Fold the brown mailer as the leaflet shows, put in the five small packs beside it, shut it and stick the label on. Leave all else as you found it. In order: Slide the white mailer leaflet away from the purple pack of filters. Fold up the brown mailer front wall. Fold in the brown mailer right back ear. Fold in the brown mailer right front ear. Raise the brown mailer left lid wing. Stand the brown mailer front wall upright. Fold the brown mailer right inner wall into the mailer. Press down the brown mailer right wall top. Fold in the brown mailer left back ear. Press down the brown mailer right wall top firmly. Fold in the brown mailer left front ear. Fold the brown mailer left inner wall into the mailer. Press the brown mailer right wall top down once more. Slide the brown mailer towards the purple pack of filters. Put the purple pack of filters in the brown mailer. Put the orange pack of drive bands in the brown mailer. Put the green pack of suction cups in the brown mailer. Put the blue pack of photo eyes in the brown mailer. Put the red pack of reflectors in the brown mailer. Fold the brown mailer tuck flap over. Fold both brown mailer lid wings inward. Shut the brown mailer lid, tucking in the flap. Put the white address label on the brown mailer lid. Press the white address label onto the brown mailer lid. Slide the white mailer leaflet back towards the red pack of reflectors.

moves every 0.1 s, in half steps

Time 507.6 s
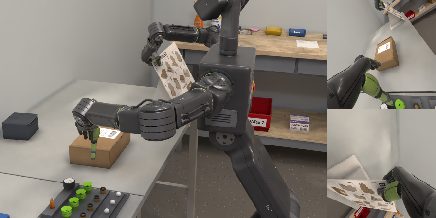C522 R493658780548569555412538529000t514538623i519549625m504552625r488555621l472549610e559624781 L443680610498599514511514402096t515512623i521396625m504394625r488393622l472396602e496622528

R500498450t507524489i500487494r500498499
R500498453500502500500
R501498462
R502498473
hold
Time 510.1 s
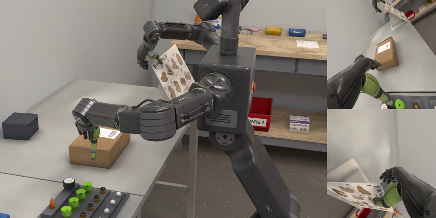C522 R488651765549568554413538530071t515505625i521591626m504590626r488590623l471592608e545618778 L443680610498599514511514402096t515512623i521396625m504394625r488393622l472396602e496622528

R457432449t500483498m500516499r500514499l501512494e443426468
R460438451i500505499r500509499e450434466
R466446459i500503499r500505499e457446467
R476458470e468462473
R487478484e483482486
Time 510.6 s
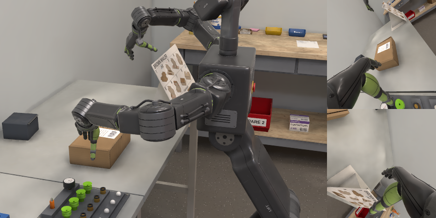C522 R478636753549568554413538531096t515488623i521605624m503606625r488607622l472604603e533601770 L443680610498599514511514402096t515512623i521396625m504394625r488393622l472396602e496622528

Re494494495
hold
hold
hold
R503498500
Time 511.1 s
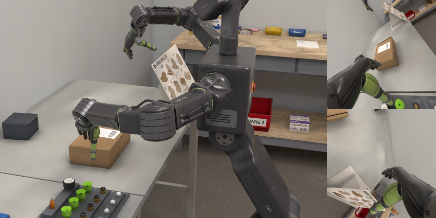C522 R477635753549568554413538531096t515488623i521606624m503606625r488607622l472604603e532601769 L443680610498599514511514402096t515512623i521396625m504394625r488393622l472396602e497622528

hold
hold
hold
hold
hold
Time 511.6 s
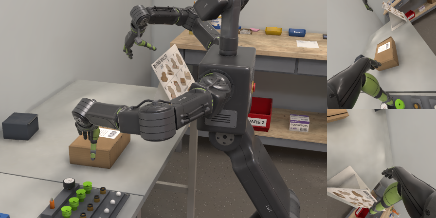C522 R477635753549568554413538531096t515488623i521606624m503606625r488607622l472604603e532601769 L443680610498599514511514402096t515512623i521396625m504394625r488393622l472396602e497622528

done
